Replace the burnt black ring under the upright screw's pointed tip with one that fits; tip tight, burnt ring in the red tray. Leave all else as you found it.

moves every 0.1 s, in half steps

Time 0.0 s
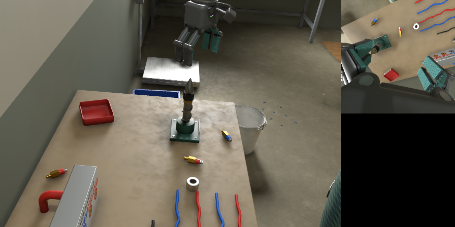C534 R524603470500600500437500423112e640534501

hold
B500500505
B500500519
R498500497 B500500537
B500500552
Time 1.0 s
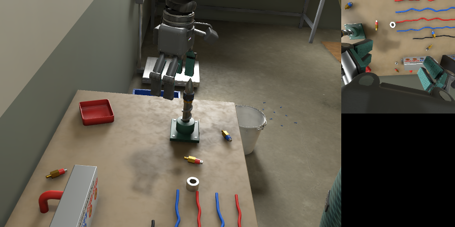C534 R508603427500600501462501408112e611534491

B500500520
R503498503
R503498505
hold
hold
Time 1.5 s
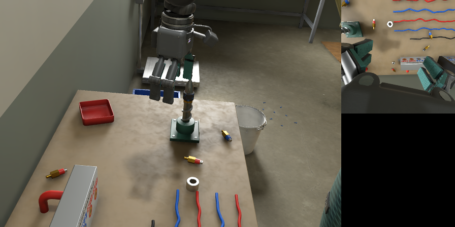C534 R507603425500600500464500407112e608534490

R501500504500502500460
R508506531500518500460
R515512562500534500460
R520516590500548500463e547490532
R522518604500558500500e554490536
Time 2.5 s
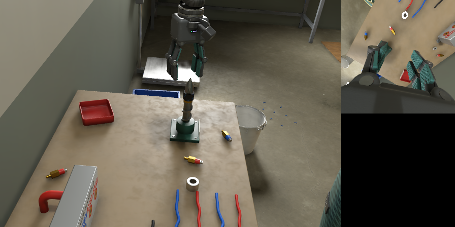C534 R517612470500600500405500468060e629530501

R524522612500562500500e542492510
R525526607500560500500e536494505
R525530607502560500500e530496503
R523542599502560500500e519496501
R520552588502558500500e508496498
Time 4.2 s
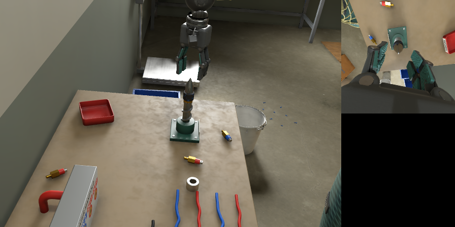C534 R525630505500600500411500546060e637528502

hold
R499530496500500500492
R498558492500500500482
R497560495e475510508
R500544498e483510513
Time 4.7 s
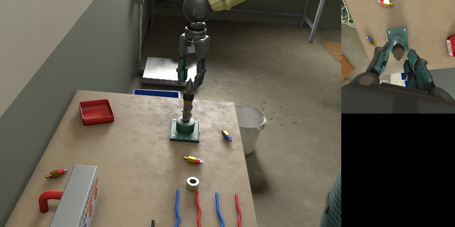C534 R525640504500600500411501546042e633529503

R502526500
R502512500
hold
R500500498
R500500500500500500460
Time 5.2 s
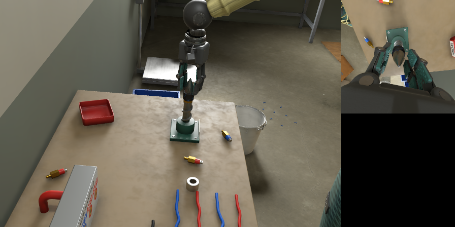C534 R525643504500600500411500546042e631530503

R500500500500500500460
R500498498500500500460
R500498498500500500472
R501498496500496500500
R501498498500484500500
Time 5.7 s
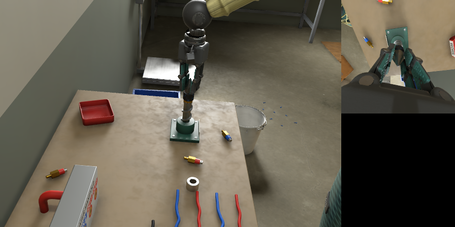C534 R525643504500600500411500545025e631530504

R501498498500468500500
R501498498500448500500e508522548
R501498496500428500500
R501498496500410500500e511540578
R501498496500398500500
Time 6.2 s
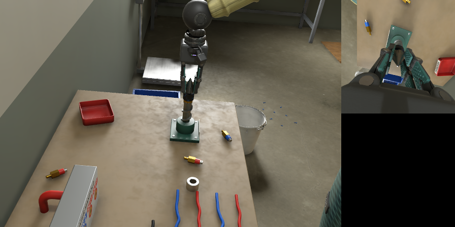C534 R525643504500600501400500503025e633536516

R501498496498392499500e509554584
R501498496498392499500
R501498496498394500500e504556575
R501498496500394500500
R501498496500392500500e499558564
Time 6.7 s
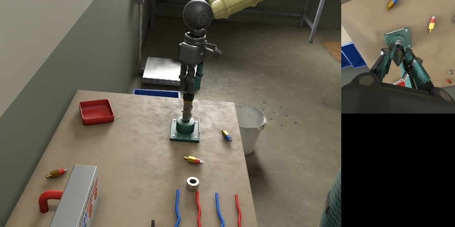C534 R525643504500600501451501413025e635549535

R501498496500392500500
R501498496498392500500e497556552
R501498496500392500500
R501498496500392500500e494550543
R500498494500392500500
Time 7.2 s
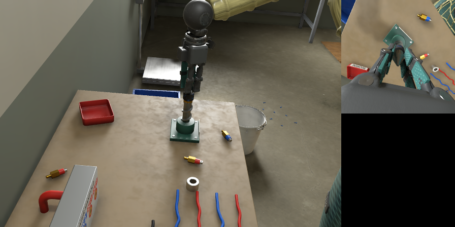C534 R525643504500600501547501412025e634563549

R500498494500392500500e494548534
R500498494500392500500
R500498494498392500500
R500498494498392500500e493542529
R500498494500392500500
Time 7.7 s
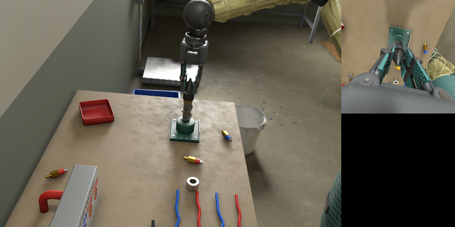C534 R525643504499600501600501492025e633574556

R500498494500392500500e491540523
R502498493500392500500
R503498495498392499500e493536520
R503498495500392498500
R503498495500400500500e491532515
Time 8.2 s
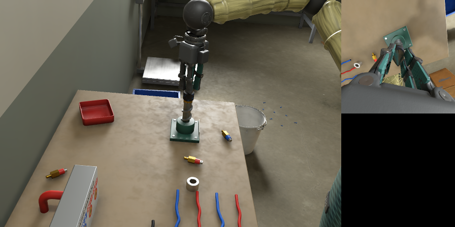C534 R525643504500600500561500579025e631583562

R503498495500436500500
hold
hold
R503498495
R501498498
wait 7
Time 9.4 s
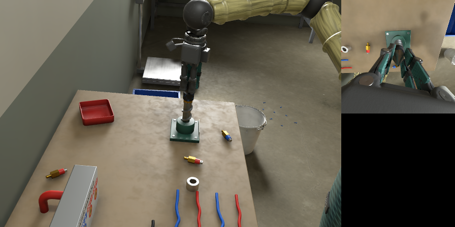C534 R525643504499600500537500593025e630586563

R501498498500500500513
R501498496500502500500
R503498495500506498500
R501500496500518498500
R500500498500534500500
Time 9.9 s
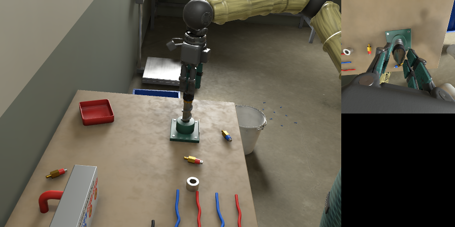C534 R525643504500600500546500589038e630585562

R500498500500562500500
R500498500500588500500e508478490
R500500498500602500500
R500500498500604500500e506470484
R500498498500604500500
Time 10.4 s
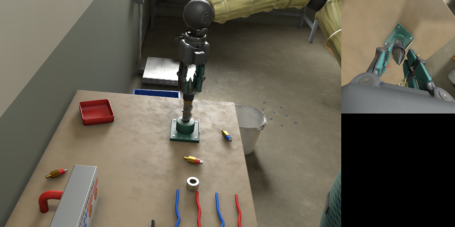C534 R525643504500600500597500524038e632579559

R500498498500604500500e508466482
R500500500500602500500
R500500500500602500500e507464478
R500498498500604500500
R501498498500604500500e505460470
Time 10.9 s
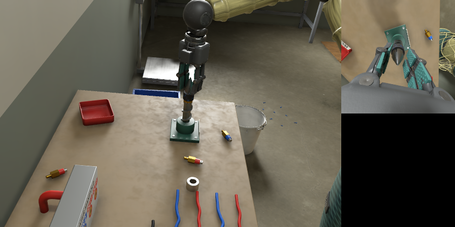C534 R525643504500600500575500433038e633568553

R500500498500604500500
R500500500500602500500e504460468
R500498498500602500500
R500498498500602500500e504456460
R500498498500602500500
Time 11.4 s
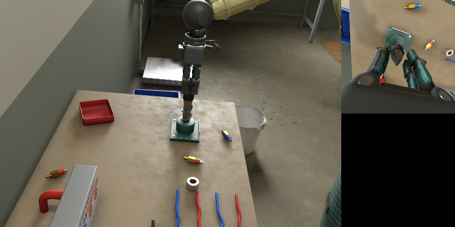C534 R525643504500600500487500401038e635557543

R500500500500604500500e503452452
R500500500500604500500
R500500498500602500500e498452443
R500498498500602500500
R500498498500602500500e496452433
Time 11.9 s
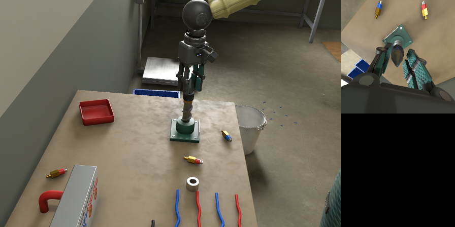C534 R525644504500600500411501455038e634543528

R500498498500604500500
R500500500500602500500e491454424
R500500500500602500500
R502500500500594500500e489462422
R500498498500560500500
